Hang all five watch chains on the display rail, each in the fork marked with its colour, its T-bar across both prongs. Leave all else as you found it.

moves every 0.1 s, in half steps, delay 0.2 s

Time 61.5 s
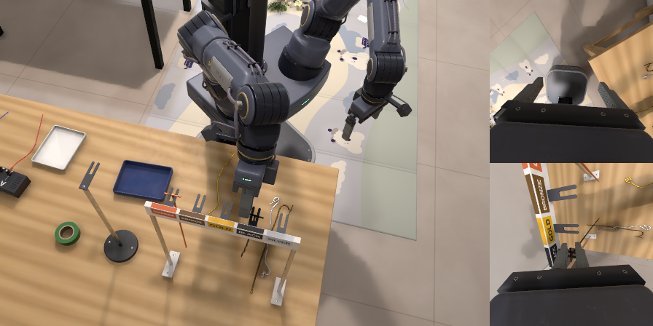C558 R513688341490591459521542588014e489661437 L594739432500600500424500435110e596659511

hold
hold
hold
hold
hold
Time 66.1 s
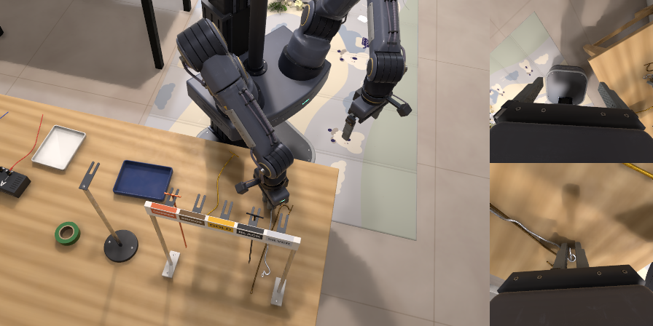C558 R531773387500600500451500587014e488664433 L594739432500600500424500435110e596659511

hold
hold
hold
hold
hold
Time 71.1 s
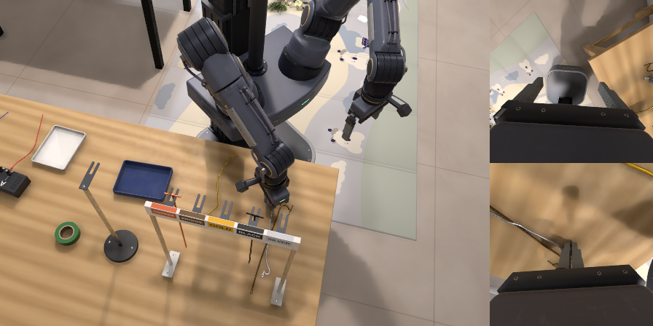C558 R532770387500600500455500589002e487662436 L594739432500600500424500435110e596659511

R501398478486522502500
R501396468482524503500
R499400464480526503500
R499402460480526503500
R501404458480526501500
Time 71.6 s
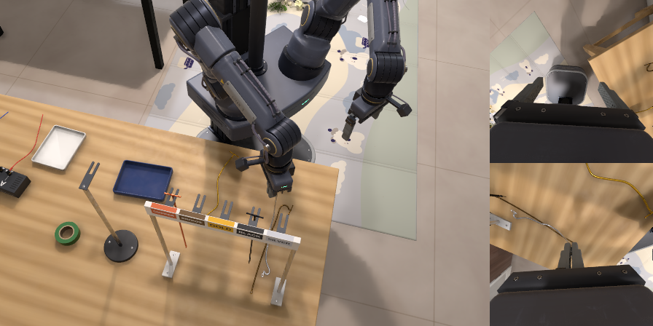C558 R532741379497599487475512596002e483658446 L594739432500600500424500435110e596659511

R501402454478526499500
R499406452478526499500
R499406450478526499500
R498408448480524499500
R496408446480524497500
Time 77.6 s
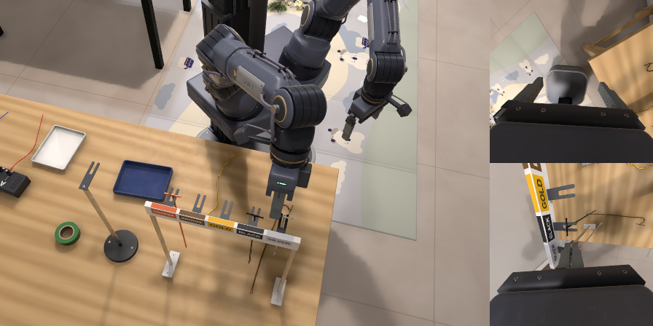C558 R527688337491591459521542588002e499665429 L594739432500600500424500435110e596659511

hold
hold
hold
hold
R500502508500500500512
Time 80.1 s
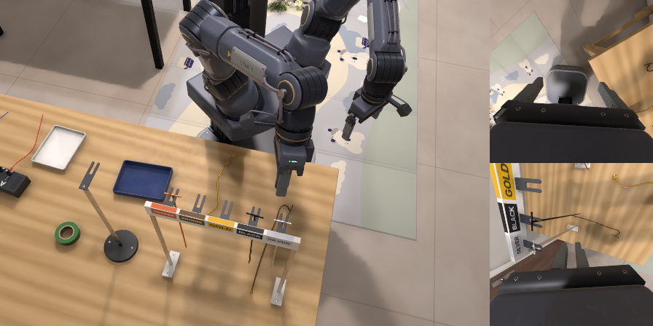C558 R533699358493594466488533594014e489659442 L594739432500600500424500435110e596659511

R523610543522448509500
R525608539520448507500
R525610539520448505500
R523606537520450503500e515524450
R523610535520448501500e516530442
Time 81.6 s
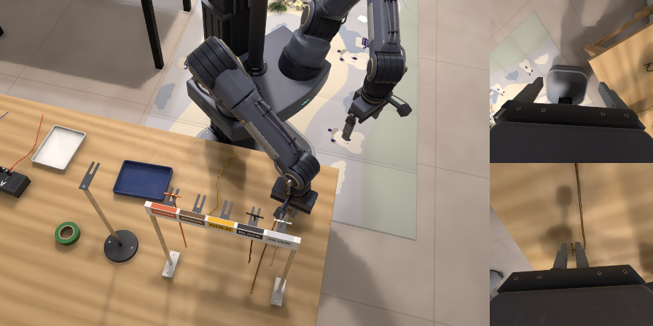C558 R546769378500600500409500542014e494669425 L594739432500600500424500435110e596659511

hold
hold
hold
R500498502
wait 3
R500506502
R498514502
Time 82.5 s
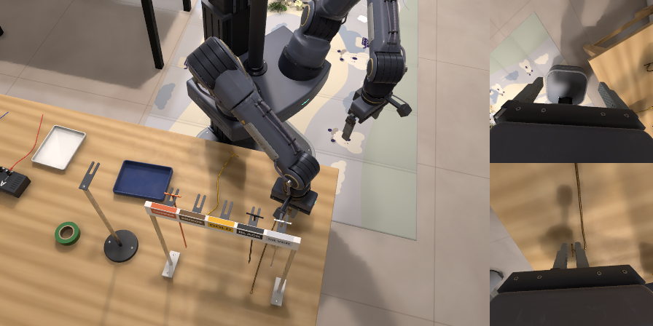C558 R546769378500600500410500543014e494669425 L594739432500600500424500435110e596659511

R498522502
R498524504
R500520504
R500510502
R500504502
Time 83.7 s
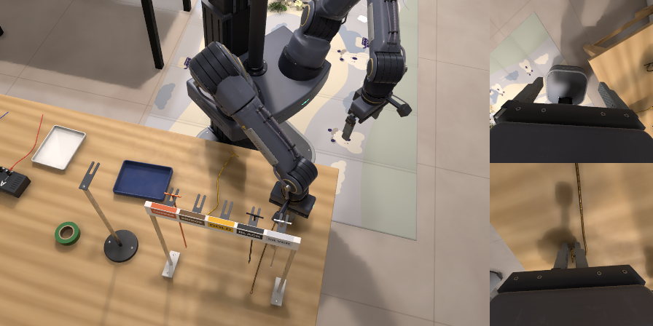C558 R545774377500600500409500543003e495670423 L594739432500600500424500435110e596659511

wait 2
R500488502
R498468502500498500500
R490436498498484500500
R478410495496468502500
R464396491490452504500e465484527
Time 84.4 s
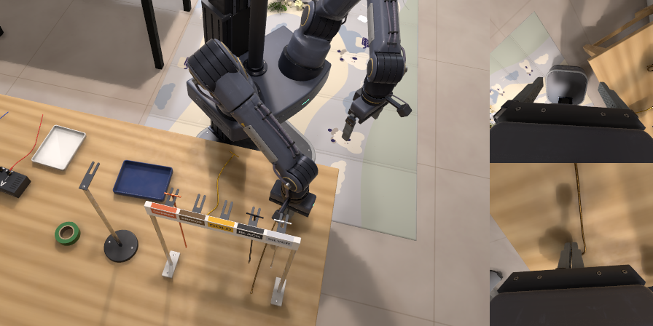C558 R544767377500600500408500539002e493668426 L594739431500600500424500435110e596659511

R456394489486440506500
R448398488484434510500
R442402486482434513500
R436404486482434515500
R432408486485434518500
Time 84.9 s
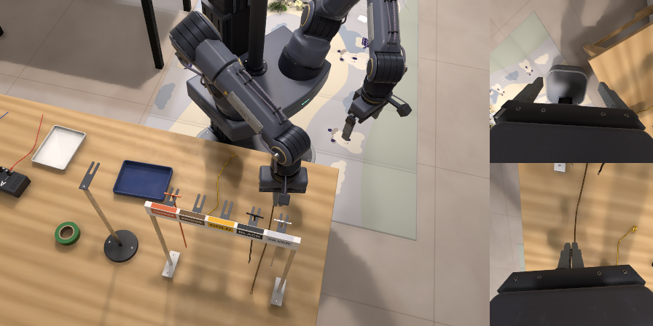C558 R532740373497599487401496487002e482661440 L594739432500600500424500435110e596659511

R430410486485434520500
R432414486485434522500
R431414482485436524500
R433412480487436526500
R439412476489438528500
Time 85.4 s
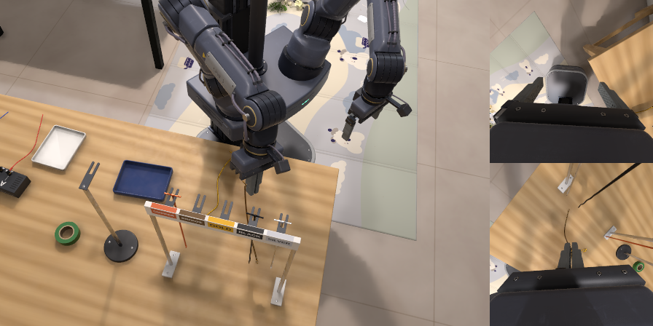C558 R514716368493595470427474437002e476656456 L594739432500600500424500435110e596659511

R445412472489440528500
R453420467495446524500
R461428467499456520500
R473440467500472514500
R483452470500488508500
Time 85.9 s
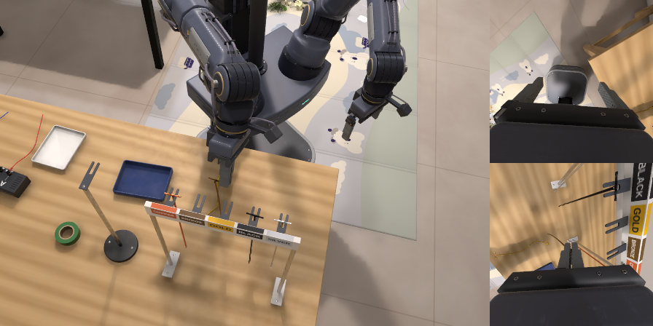C558 R501694359491591459473458413002e476656458 L594739432500600500424500435110e596659511

R489466478500496502500
R494478486
R498488494
R500494498
hold
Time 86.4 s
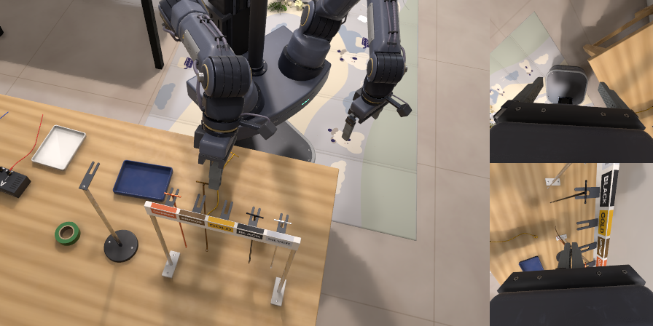C558 R498686353491591459479458412002e478657451 L594739432500600500424500435110e596659511

hold
hold
hold
hold
R500502506
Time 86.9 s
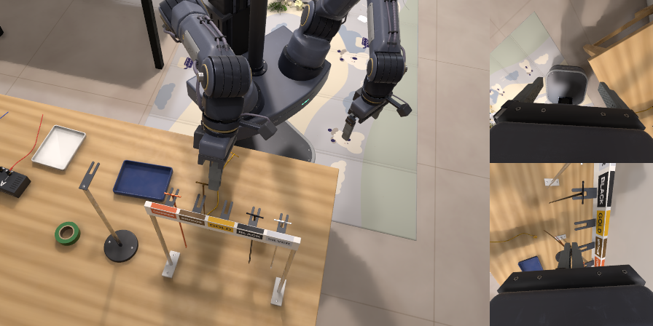C558 R498686353491591459479458412002e478658451 L594739432500600500424500435110e596659511

hold
R500500506
hold
hold
hold
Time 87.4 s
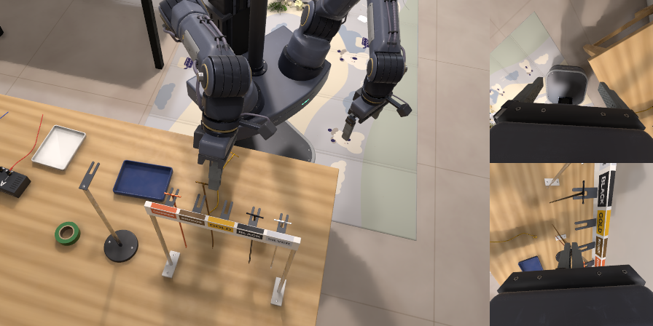C558 R498686353491591459479458412002e478657451 L594739432500600500424500435110e596659511

hold
hold
hold
hold
hold
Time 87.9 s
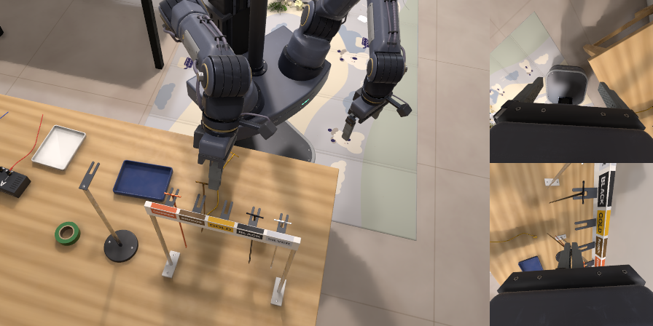C558 R498686353491591459479458412002e478657451 L594739432500600500424500435110e596659511

hold
R500502498
R498504490
R495506478
R491506474
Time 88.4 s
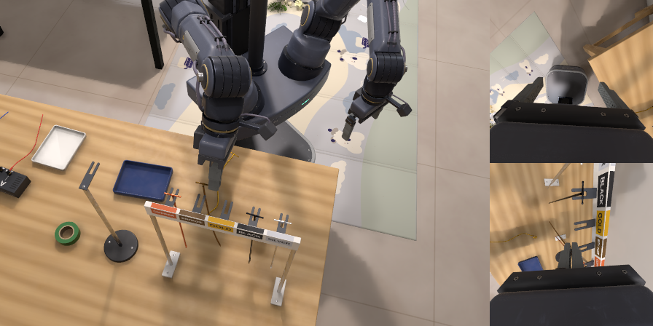C558 R498686352491591459479458412002e478658450 L594739432500600500424500435110e596659511

R491508474
R493510478
R496510488
R498508498
R500504504
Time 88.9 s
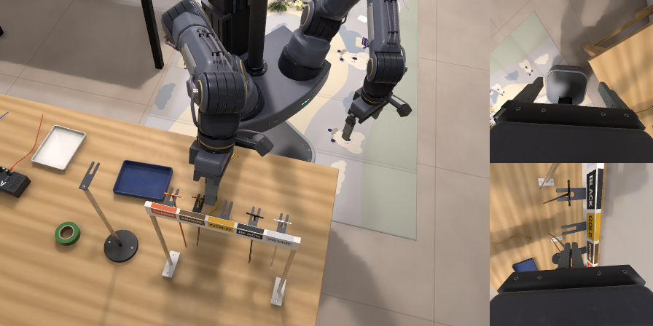C558 R496688345491591459479458412002e479660444 L594739431500600500424500435110e596659511

hold
hold
hold
R500500504500500500512
hold
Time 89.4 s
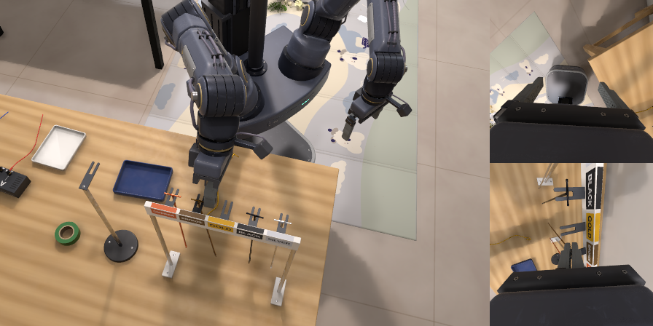C558 R496688344491591459479458412002e479660444 L594739432500600500424500435110e596659511

hold
R500502506
hold
hold
hold
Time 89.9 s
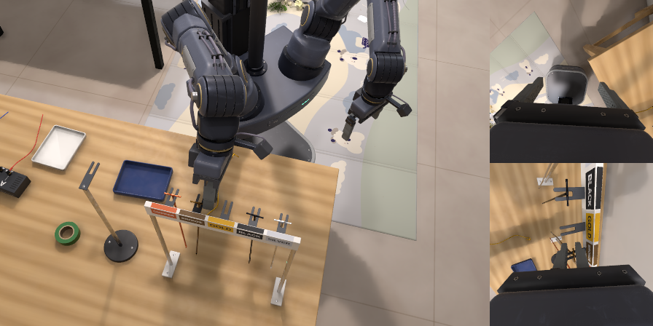C558 R496688344491591459479458412014e479660444 L594739432500600500424500435110e596659511

hold
hold
hold
hold
hold
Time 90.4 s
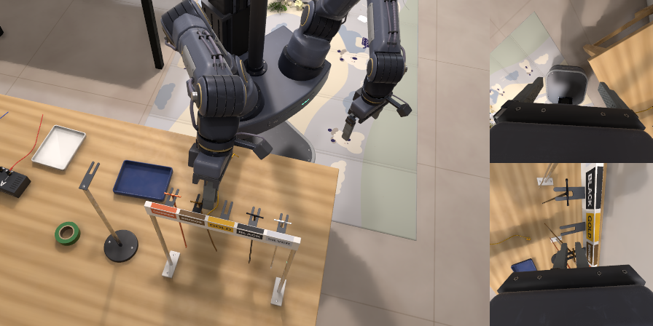C558 R496688344491591459479458412014e479660444 L594739432500600500424500435110e596659511

hold
R504490510
R509478520
R517474552
R522484581
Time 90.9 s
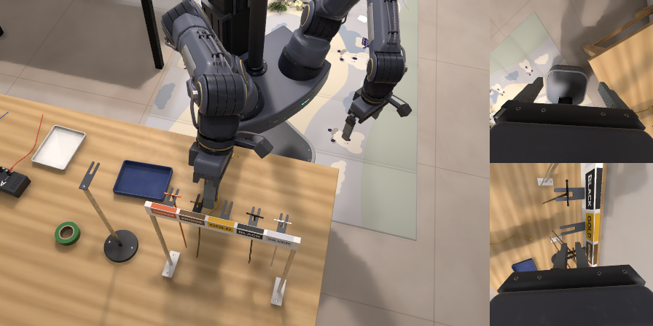C558 R497686347491591459479458412014e479660444 L594739431500600500424500435110e596659511

R523512595500504498500
R521544593502508496500
R519566591508510494500
R517574590512510492500
R514576586514510492500
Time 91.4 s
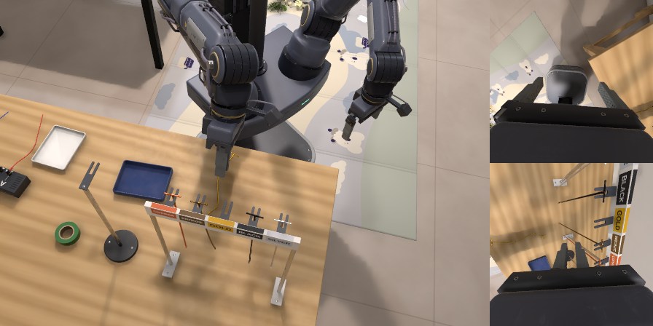C558 R502692367491592461474460412014e475655464 L594739432500600500424500435110e596659511

R512580586516510492500
R512582584516512494500
R512580580516512494500e506498514
R514582582516510494500
R512584582514510492500
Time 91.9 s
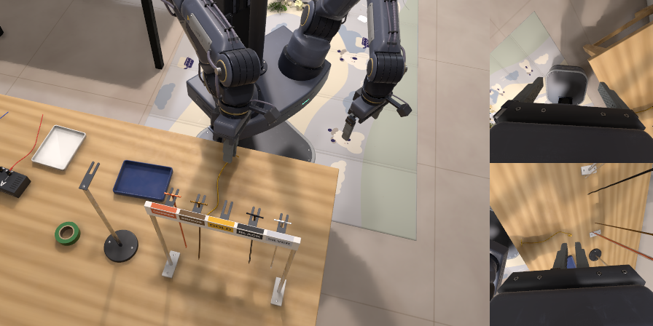C558 R505713388493596474464473411014e473655477 L594739432500600500424500435110e596659511

R512584578514512494500
R512584576516512494500
R514584574516510494500
R512590574514512494500
R510588570514512496500
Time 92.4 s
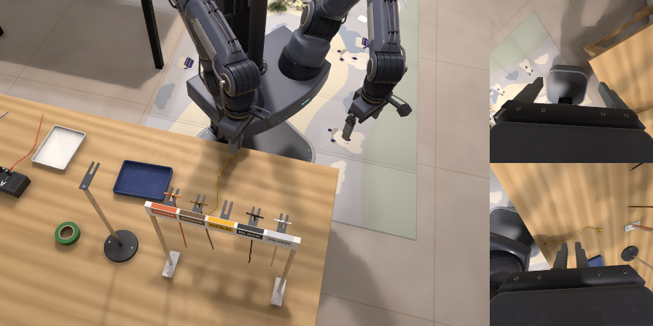C558 R508735408497599487453487412014e472656485 L594739432500600500424500435110e596660511

R510592568514512496500
R510594560514510496500
R507590550510508498500
R505578536506504498500
R505562524
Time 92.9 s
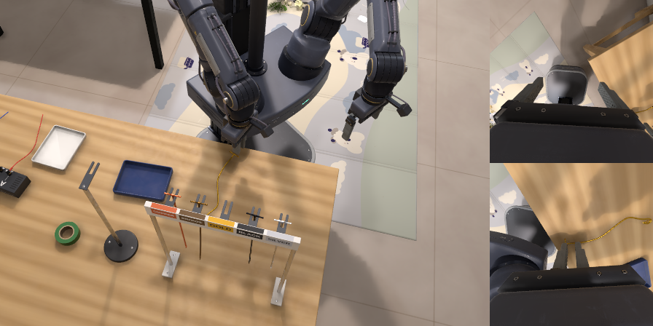C558 R510761424499600499444499417014e473655479 L594739431500600500424500435110e596660511

R502540512
R502522506
hold
hold
hold
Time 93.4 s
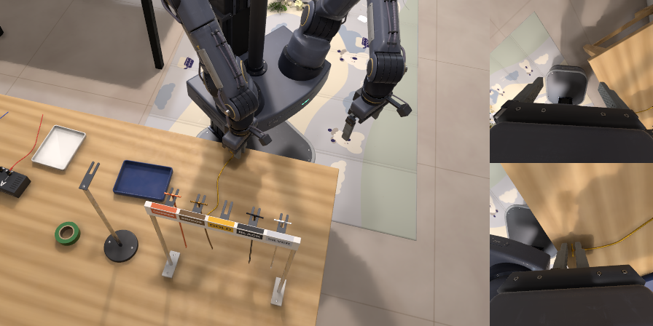C558 R510769426500600500444500417014e474655472 L594739432500600500424500435110e596660511

hold
hold
hold
R500500502
hold
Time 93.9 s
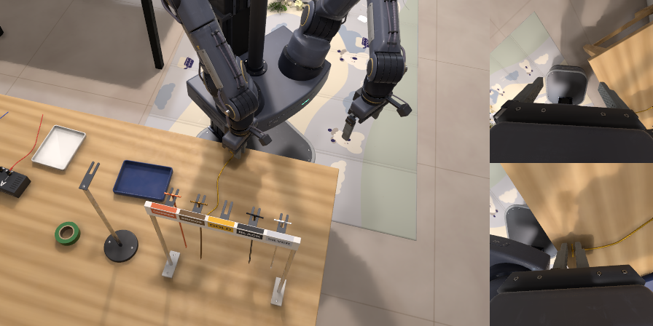C558 R510769426500600500444500417014e474655472 L594739432500600500424500435110e596660511

R502500502
hold
hold
hold
hold
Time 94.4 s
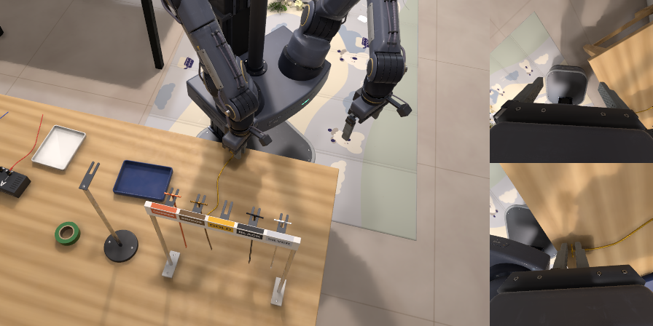C558 R510769426500600500444500417014e474655472 L594739432500600500424500435110e596660511

hold
hold
R500508504
R498514504
R498520502
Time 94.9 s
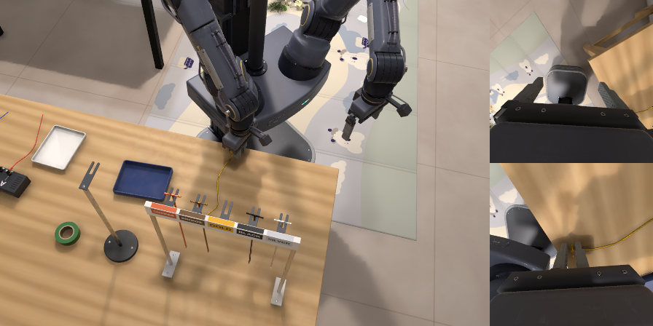C558 R510769426500600500444500417014e474655471 L594739432500600500424500435110e596660511

R500522502
R500518502
R500510504
R502504504
hold
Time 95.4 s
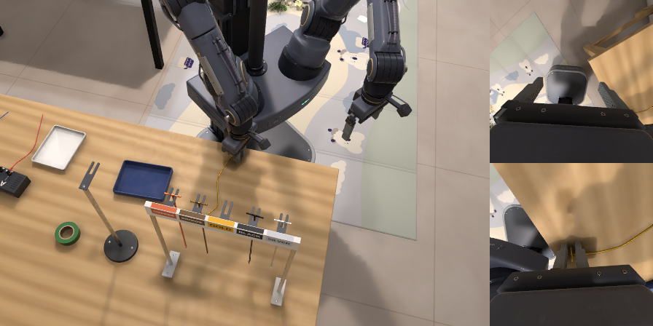C558 R510773425500600500444500417014e475655466 L594739432500600500424500435110e596660511

hold
R502502502500500500486
hold
hold
hold
R500502504
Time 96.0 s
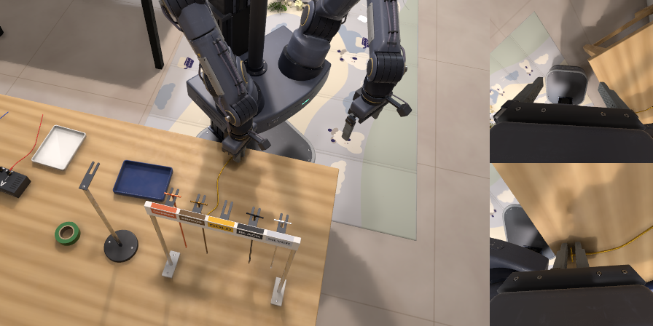C558 R510774425500600500444500417010e475655465 L594739432500600500424500435110e596660511

hold
hold
hold
R500488504
R500470500
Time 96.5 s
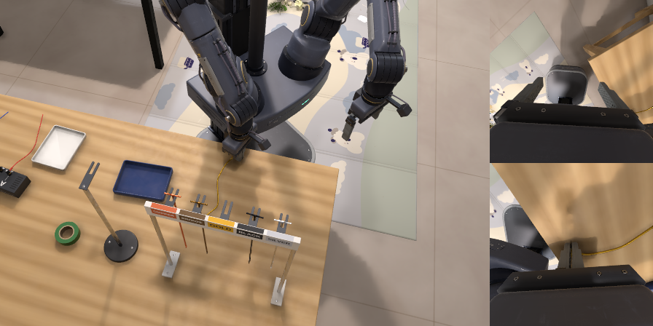C558 R510774425500600500444500417002e475655466 L594739432500600500424500435110e596660511

R502438486498498500500
R503414470496494500500
R505404456492492502500
R506406444488490504500
R506406432484488506500
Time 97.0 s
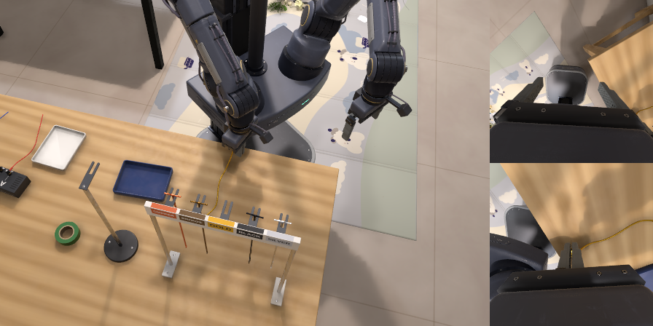C558 R510757420500600497447497415002e473655478 L594739432500600500424500435110e596660511

R506410426482486507500
R506418424484488506500
R506420420482488507500
R508422418482488507500
R506422416482488507500
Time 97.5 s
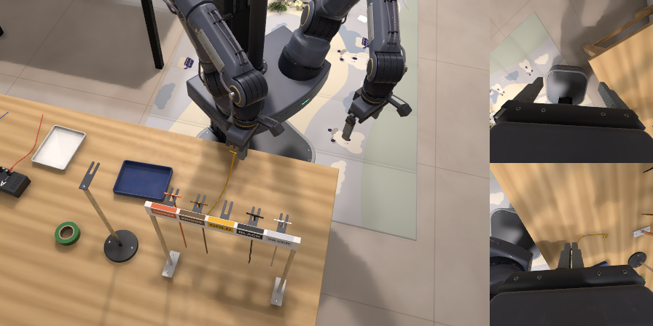C558 R512734400496598483457483411002e472655476 L594739431500600500424500435110e596660511

R506422414482488509500
R504424416482488509500
R502422416482488509500
R500420416482488509500
R500422420484488508500
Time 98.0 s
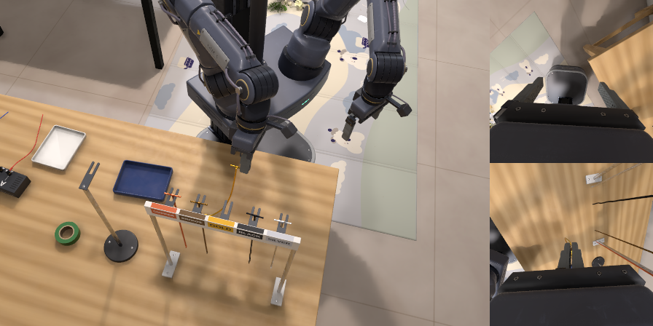C558 R513713377492594468469467411002e474655465 L594739432500600500424500435110e596660511

R498422422486488508500
R496428430492490506500
R494434440496494504500
R495446452498496502500
R493458464e522526423
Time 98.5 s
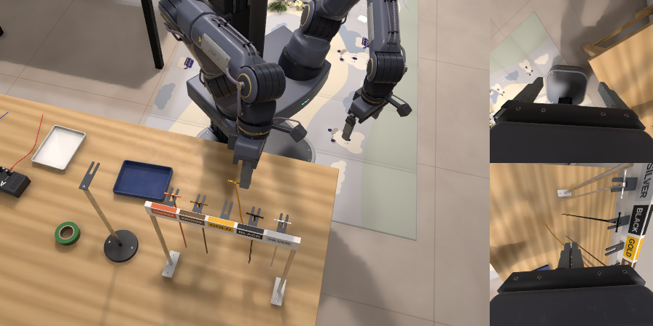C558 R513694357490591459479458412002e478658450 L594739431500600500424500435110e596659511

R495468476e518524431
R494480486
R498488494500500500500
R500496500
R500500502
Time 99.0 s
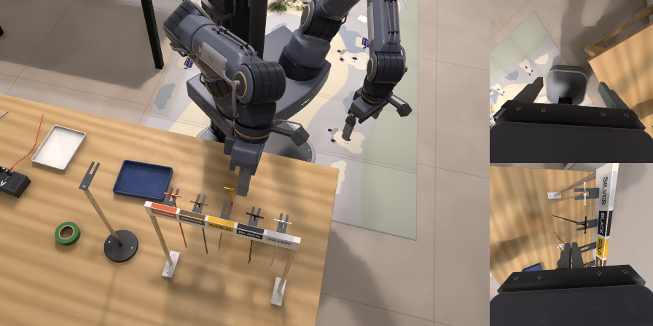C558 R512686350490591459480458412002e481660442 L594739432500600500424500435110e596659511

R500500504
hold
hold
hold
hold
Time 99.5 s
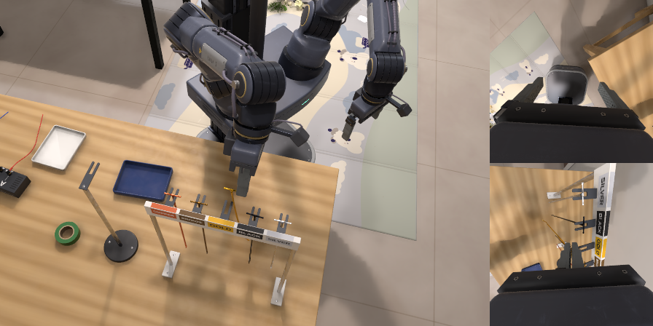C558 R512686350490591459480458412002e481660442 L594739432500600500424500435110e596659511

R500502506
hold
hold
hold
hold
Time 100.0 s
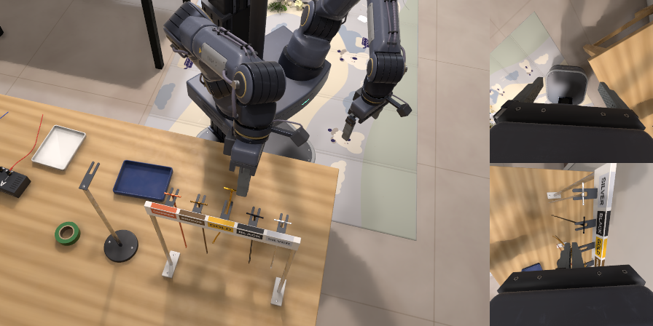C558 R512686350490591459480458412002e481660442 L594739432500600500424500435110e596659511

hold
hold
hold
hold
hold
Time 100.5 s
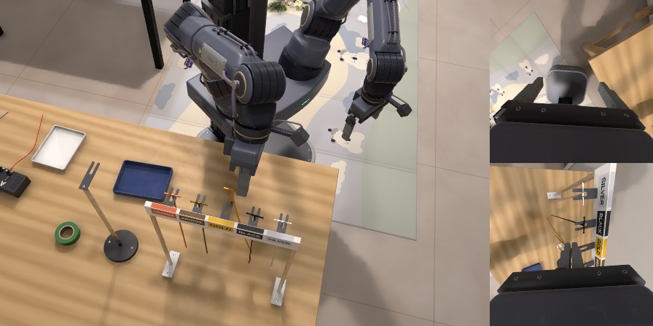C558 R512686350490591459480458412002e481660442 L594739432500600500424500435110e596659511

hold
hold
R498504498
R496506490
R491506480
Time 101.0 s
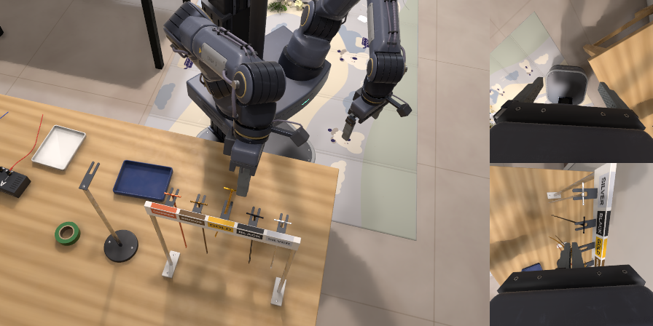C558 R512686349490591459480458412002e481660441 L594739432500600500424500435110e596659511

R489504474
R491508474
R493512478
R496510488
R498508498
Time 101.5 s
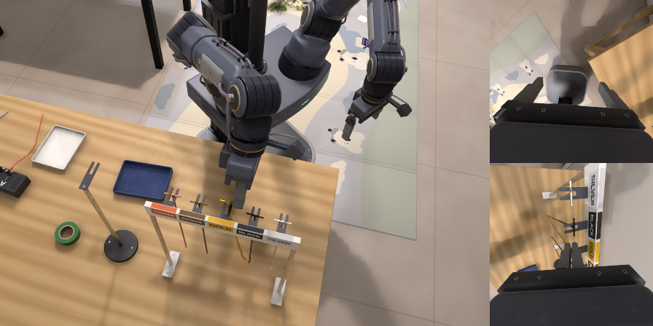C558 R510688342490591459480458411002e483663436 L594739431500600500424500435110e596659511

hold
hold
hold
hold
hold
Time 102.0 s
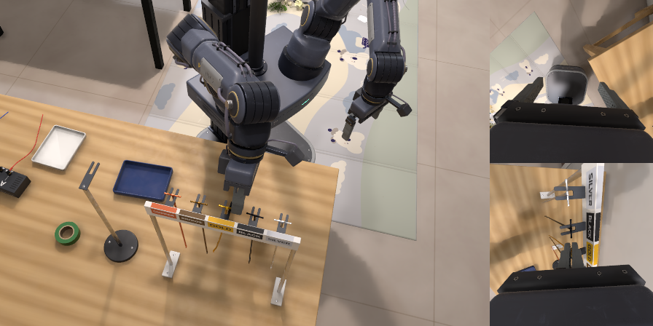C558 R509689341490591459480458412002e483663436 L594739432500600500424500435110e596659511

R500502504500500500512
hold
hold
hold
hold
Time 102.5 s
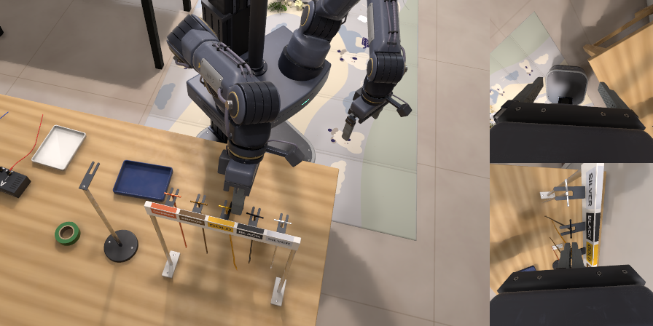C558 R509689341490591459480458412002e483663435 L594739432500600500424500435110e596659511

hold
hold
hold
hold
hold
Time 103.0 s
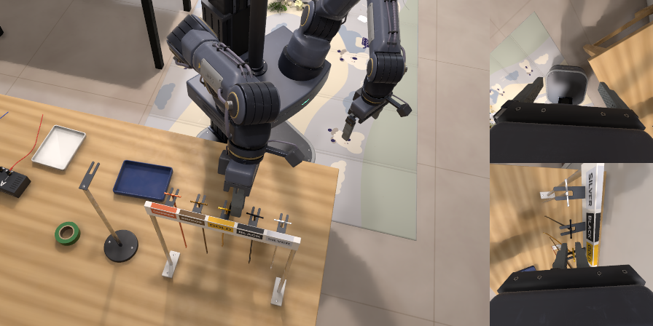C558 R509689341490591459480458412014e483663435 L594739432500600500424500435110e596659511

hold
hold
hold
R504492514
R509484526
